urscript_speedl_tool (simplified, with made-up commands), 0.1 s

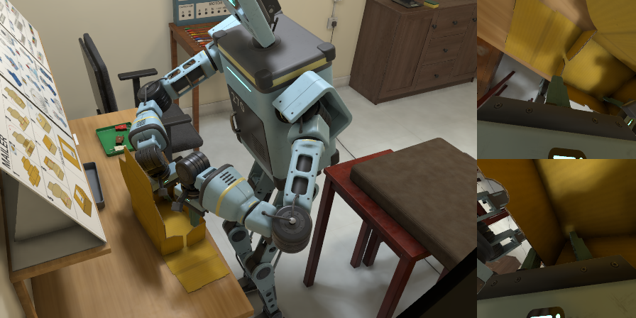R -164 1033 1146, 34 91 25, -84 41 -35, 51. L -84 951 935, 1 100 2, -77 -1 64, 0. Base. Camera 1883, 3 61 80, 100 -5 0

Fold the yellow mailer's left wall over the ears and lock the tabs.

right: speedl(in_tool([0.000, 0.000, 0.000, 0.00, 0.00, 0.00]), a=5)
right: rq_move(136)
left: speedl(in_tool([0.083, -0.132, 0.013, -0.01, 0.02, -0.95]), a=5)
left: rq_move(255)
set_base([0.000, 0.000, 0.00])
